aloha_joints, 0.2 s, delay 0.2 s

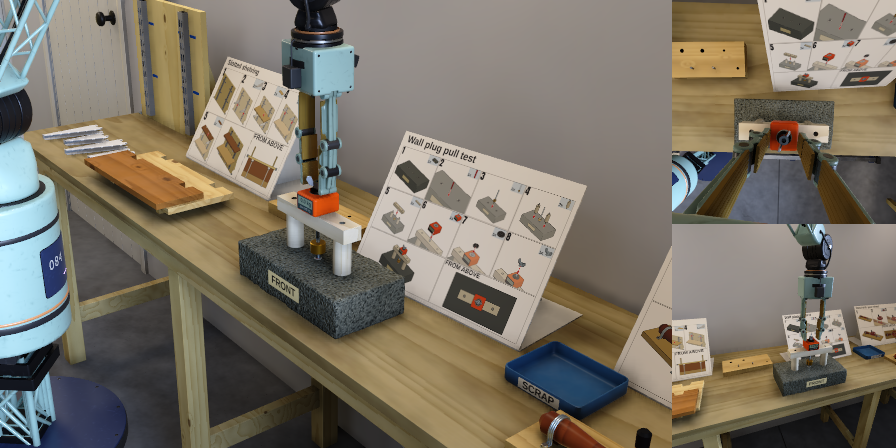R joints 18 29 97 0 54 -53, 752 -237 241, 0 0 -100, 57 -82 0, 53. Torso joints 45. Base. Camera 877 -1684 766, -6 92 -39, 100 7 1
[0.318, 0.504, 1.699, 0.000, 0.935, -0.925, 0.30, 0.045, 0.000, 0.000, 0.000]

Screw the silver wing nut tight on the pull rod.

[0.318, 0.504, 1.699, 0.003, 0.937, -1.589, 0.30, 0.045, 0.000, 0.000, 0.000]
